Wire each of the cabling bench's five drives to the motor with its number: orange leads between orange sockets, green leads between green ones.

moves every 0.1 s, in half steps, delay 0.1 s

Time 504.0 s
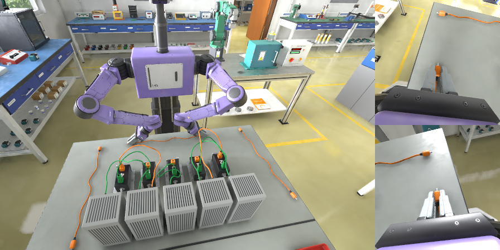C542 R416694425427567488484500599015e391614404 L535694445573567513517500401015e566613432

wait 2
R500480500498502499500 L500474500499502502500e508486502
R502460501496504495500 L499444497497504505500e519460503
R507444499491510491500 L498410483494506511500e532430508
R514442499489516487500 L498388465492510514500e537412515
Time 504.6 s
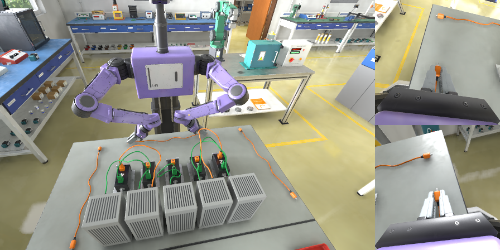C542 R416690425428568488485502599015e390611404 L535689445572569511516499401015e568611433

R523442494488518484500 L495378441489514517500e545404526
R532442492487518482500 L495374420486516518500e545412535
R541442488486518479500 L492376405485518519500e544426541
R546442486484518478500 L491378398483520518500e541432542
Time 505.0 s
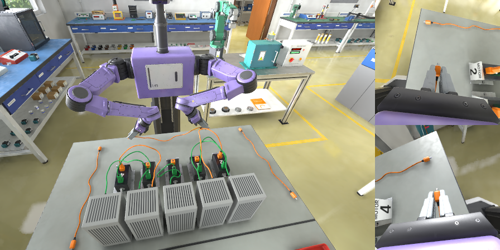C542 R421680424434574490496510599015e387602404 L534667434564577500508494401015e575595437

R550442486484518478500 L490382391482522517500e529440538
R556440484483520477500 L489384385478522516500e522454532
R563438484482520474500 L486392377476524515500e517482523
R571436481479522471500 L484402369475526514500e510506510
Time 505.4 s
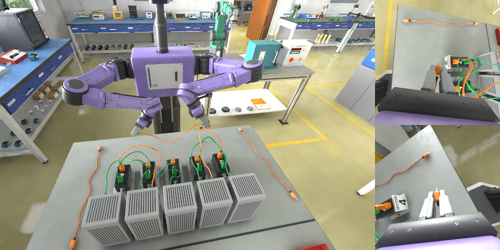C542 R430669421444582489510520597015e386594404 L532647415554582484496483402015e581585444

R580434481475524466500 L479420360475528509500e496524491
R588432483471526464500 L472438352474528507500e483546473
R591434487471528462500 L459464347473530499500
R592440488470528459500e531462501 L447484347473530495500
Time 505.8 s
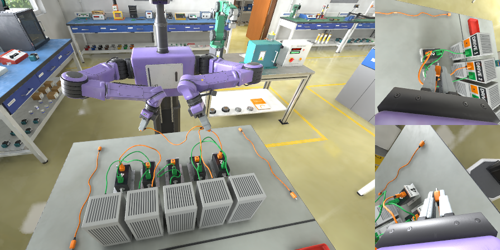C542 R444658418459589483529531590015e389586404 L528633390545582464482469407015e581587443

R592450490467526455500e530476500 L434500356474534489500
R588462488466526453500 L423506364476538485500
R584476483467524451500 L420504378476544481500
R581490475470522450500e519516494 L422502391477548479500
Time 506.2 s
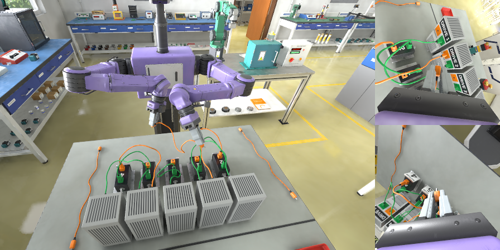C542 R460649416479593469553537577015e395580404 L517632365541572445462459417015e571598433

R580508465471520448500 L432508403481554481500
R576524455471520448500 L442520413484556483500e483528493
R569542442473520449500 L455544426490560485500e504526505
R562556435476520451500 L465570443495562488500e521534516
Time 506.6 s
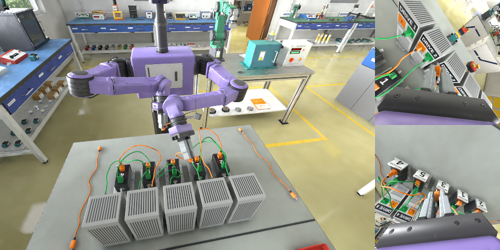C542 R474651410502589454572530562015e397584402 L505634348529562427434457438015e563603429

R546570434480518453500 L475596462501562494500e533532522
R535576439482514457500 L481610481505560498500e538534527
R520574450489510460500 L487604495505554498500e536528526
R510562460494506465500 L490586502505548496500e527522521
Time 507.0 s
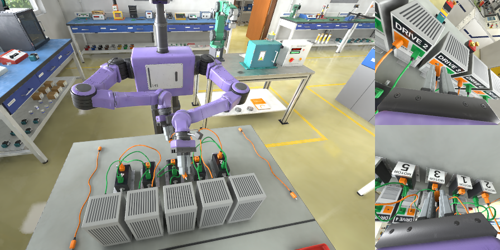C542 R483662398520580443585515551015e396598401 L501650341503561421415460466015e567609432

R505544462499502472500 L495554497504536493500e516512513
R505528457500500479500 L498528490502524492500
R508516443 L501508485501512494500
R510510435 L503502486
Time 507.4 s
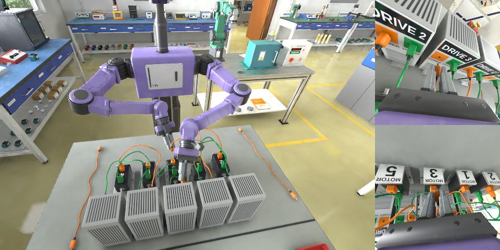C542 R484669391532575442587501549015e389606403 L500659340490563423408465483015e570611435

R511504438 L502500488
R508502450 L503502490
R504500471
R500500487
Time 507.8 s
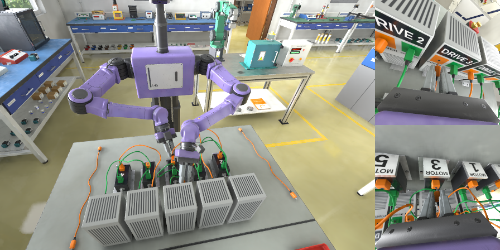C542 R486670381532575442587501549015e388605403 L501659338490563423407466484015e570611434

R499500497501500498500
hold
hold
R502502501 L500498496
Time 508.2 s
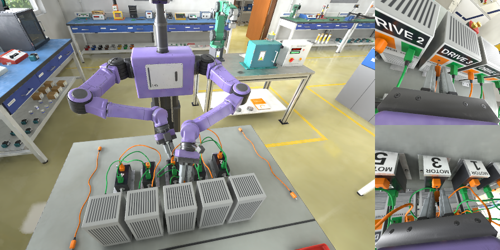C542 R486670380533575442587500549015e388605404 L501659338490563423407466484015e569611434

R502506501 L501498489
R500510500 L501498485498500499500
R501514498 L502500483
R499518497 L503502481
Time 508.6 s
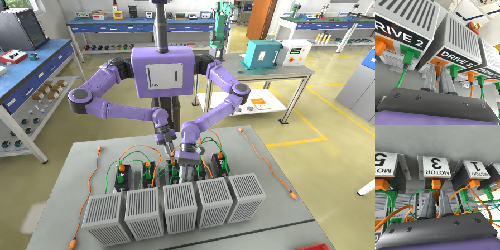C542 R486671380533575442587500549015e388605404 L501659336490563423407466484015e569611433

R500520496502500501500 L503502481497500501500
R501518494e502514501 L504504484
hold
L503504490
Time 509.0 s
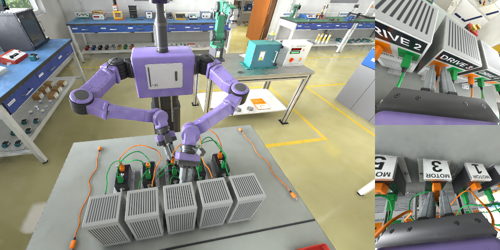C542 R486674380533575442587500549015e389607404 L501659334490562422407465485015e567611433

hold
hold
hold
hold
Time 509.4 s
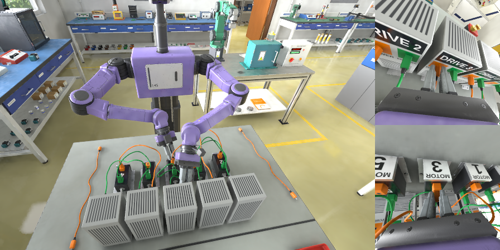C542 R486674380533575442587500549015e389607404 L501659334490562422407465485015e567611433

hold
R501514494502500501500 L503504486
R502520492 L504506480498498499500
R502522492
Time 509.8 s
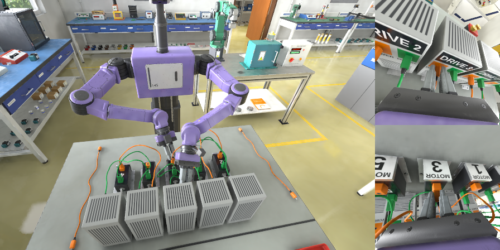C542 R486674380533575442587500549015e389607404 L501659334490562422407465485015e567611432

L505506478
R503524490505498503500
hold
hold
hold
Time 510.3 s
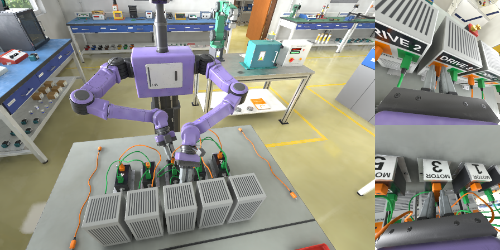C542 R486674380533574441587500549015e389608404 L501659334490562422407466485015e567611432

R501510494505500503500 L503504490500500500500
R500500496504500502500 L500502500
R500498496 L501502503
hold
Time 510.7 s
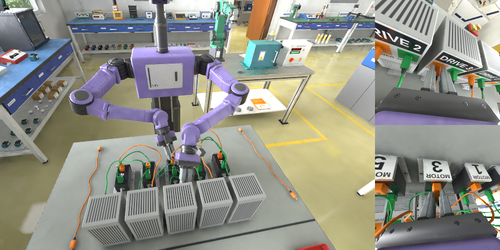C542 R486674380533575442587500549015e389607404 L501659334490562422407466485015e567610432

hold
hold
R500498496498500499512 L499502502502500501512
Le501508503
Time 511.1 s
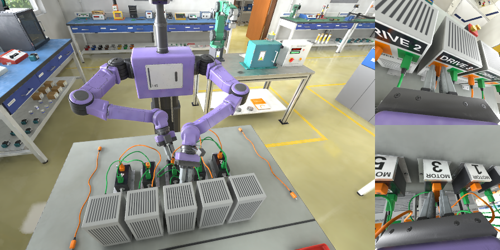C542 R486674380533575443587500550015e389607404 L501659334490562422407466485015e568610432

hold
hold
hold
hold
R492480516 L504482522
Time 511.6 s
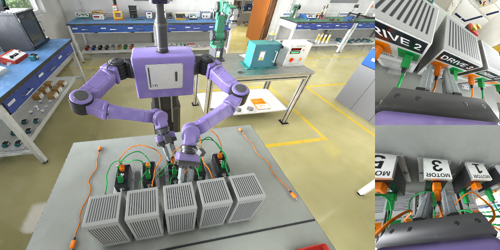C542 R486673379533575442587500550027e388607404 L501659334490562422407465485027e568611433

R483456532501498503500 L505464541
R475420543503488511500e467454507 L508446549503500499500
R469394540503474520500 L509436543
R464370524500464525500 L516422529504500497500e526462514
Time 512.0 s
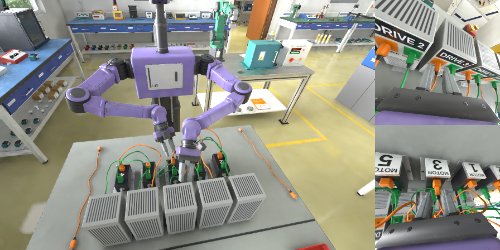C542 R484667383533576444586501551027e385603404 L502654339490562423407465484027e572609435

R459356505493462526500 L524412515e526460516
R453350486486462526500e438418540 L536402505502498496500e525456518
R445350475481462528500e437434546 L548400503500498496500e525454518
R436358463477460531500e433452553 L560402502501496494500e528456524
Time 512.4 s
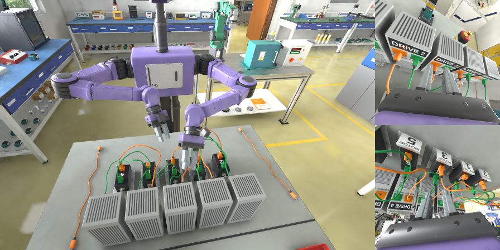C542 R477643385533579448571515568027e376588409 L506639343491564423407467484027e576602438

R425366453476458532500e434466556 L572406500501496494500e531458528
R416390442479454536500e435484554 L588420497504496493500e530466534
R407414432481454540500e441498550 L599436496506496494500e535474537
R403446423485454542500e450512543 L607458498507496495500e538484539
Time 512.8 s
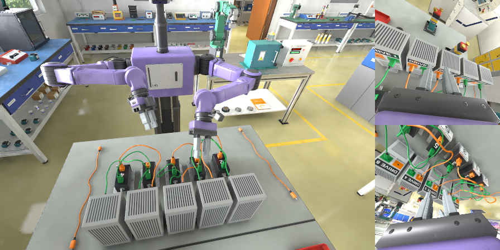C542 R464620378531578446547537580027e364581418 L518623343495564424406471481027e582594443

R399472417487454541500e459520535 L614476499509496496500e533492540
R397498413491452543500e466526530 L617492501509496496500e536498539
R393516411492452541500e473530522 L620504500509494496500e529502540
R390532408494450542500 L619516502509494496500e529506540
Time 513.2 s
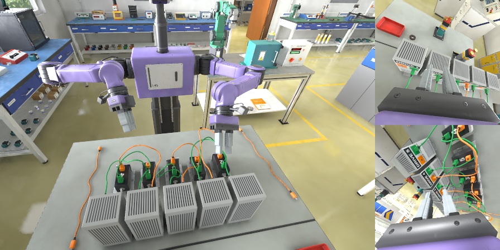C542 R447613364527581448512551585027e356584425 L538617343499568427406474478027e588592450

R387542406494450542500 L622524501510494494500e524508536
R387548406492450541500 L623532502510496494500e522514532
R387552406489452542500 L623536502510496494500
R387554406487452541500 L622542504508494493500
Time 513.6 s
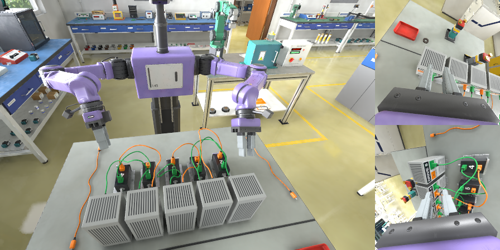C542 R427619347522585452473552581027e353589428 L559621343503572431406479474027e593594456

R390556408486452543500 L623550507509494491500
R396560411486452543500 L621560508509494491500
R404568413486454543500 L621572508509494491500e509522516
R417578417485454542500e511516488 L618588508508494493500e507530513
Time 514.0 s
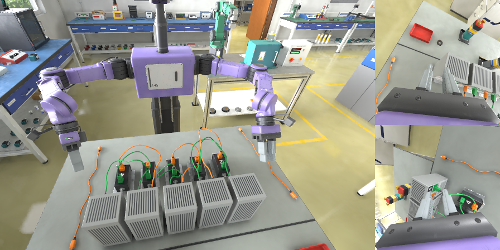C542 R408629331515586452439546564027e353592427 L581629344508576435406485470027e595596461

R430590422485454542500e519530476 L614602511508494493500e503532511
R450602428486454540500e525536470 L610612515508494493500e502532505
R466616437488454539500e531544467 L603622519508494493500e498534499
R483626446489456537500e537544465 L597628522509494496500e495536497
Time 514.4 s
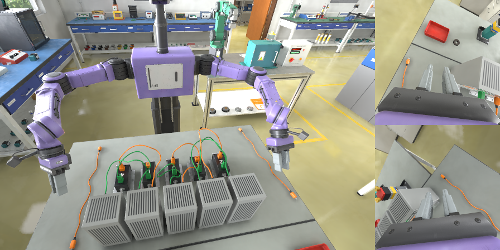C542 R394644317507585448414532540027e357597423 L601646346514579440407490466027e596601463

R497634455491458534500e541546465 L591630526509494496500e491538491
R508632464493460530500e545548467 L581624527507494495500e490540490
R516622470493464526500e546548468 L573614525506494494500
R518602475493470521500e544542473 L559594520504494493500
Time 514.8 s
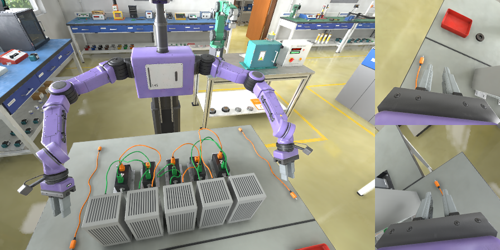C542 R392667309504584446402514515027e364605417 L618669350518582445408495462027e595608461

R517582482493476517500e538536479 L546574515503496495500
R515560485495482513500 L535554512503496495500
R513546489495488509500 L527540510
R509528491497492505500 L517524507
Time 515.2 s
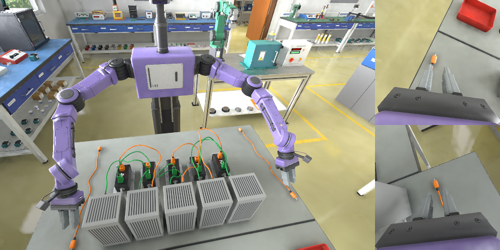C542 R394683305503583444400503499027e371612413 L627684353522582447409499460027e592613459

hold
hold
hold
hold
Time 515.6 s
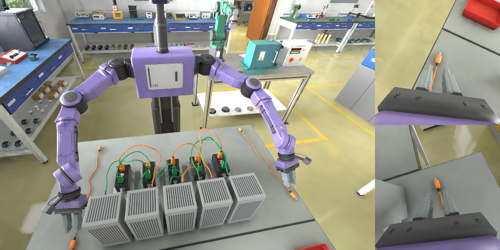C542 R395687304503582443400500495027e373613411 L629687353523582448409500459027e591615458

hold
hold
R502498501
hold
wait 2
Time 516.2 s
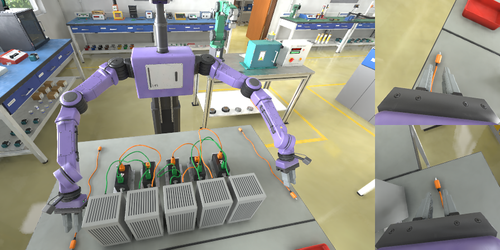C542 R396687304503582443400500495027e373613412 L629687353523582448409500459027e591615458

R499514481488500501500 L507512483489498494500
R500528466478500499500 L513526466479496489500
R501538455470500500500 L518538458474496486500
R501536455470500497500 L515536458473498488500
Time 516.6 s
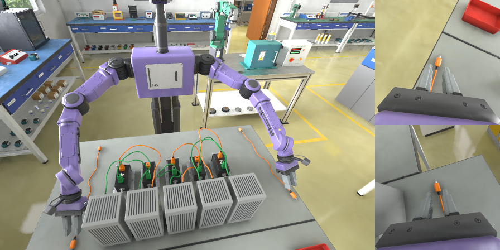C542 R395689300503577437400500495027e375615411 L631689350527577442409500457027e590616456

R502528467476500498500 L512528468478500490500
R502518479482500500500 L509518480484500492500
R501508489
hold
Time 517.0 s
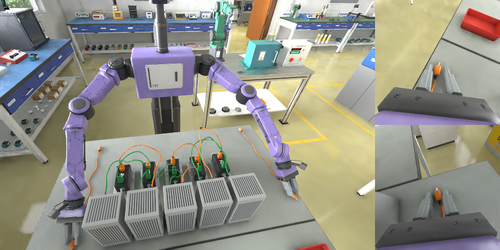C542 R396694294503568427400500495027e381620410 L633694345532568434410500457027e585622451

L503500499498500499500
R500500500498500499500
hold
L500500500
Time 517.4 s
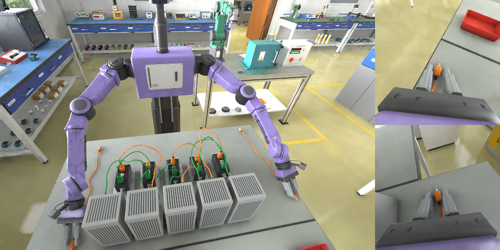C542 R396694294503567426400500495027e381621409 L633694345532567433410500457027e584622451

hold
R500500500500500500473 L500500500500500500473
hold
hold
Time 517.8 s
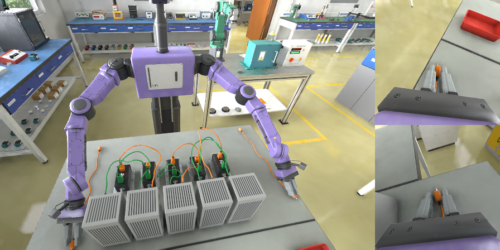C542 R396694294503567426400500495016e381621410 L633694345532567433410500457015e584622451

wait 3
R500474500 L500478500
R500444500e467476507 L497454501
R502406501499502497500e450460512 L489426499500502504500
R504382505498502495500e445452514 L474410498501504507500
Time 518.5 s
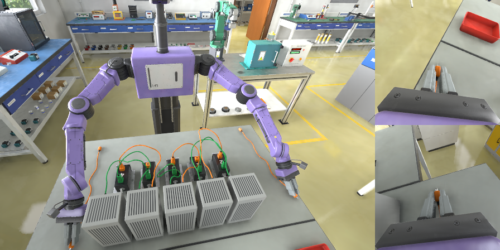C542 R396691294503567426400500495015e379619410 L633691344532567433410500457015e586620452

R511362506498502492500e444444520 L457396495500508509500
R515352510496502491500e447444519 L439390495501508512500
R521348516494502490500e450448526 L425388496501510512500
R528348524491500486500 L413388497498510512500e526464536
